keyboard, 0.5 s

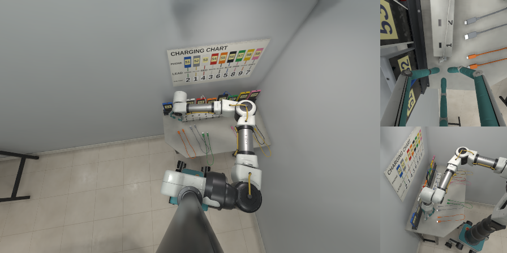R -103 1010 466, -14 99 4, -36 -1 -93, 25, tips 0 -19 199, 16 9 199, -16 10 199. Base. Camera 1080, 0 93 36, 100 0 0

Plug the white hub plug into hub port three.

> d1 f14 i14 l13
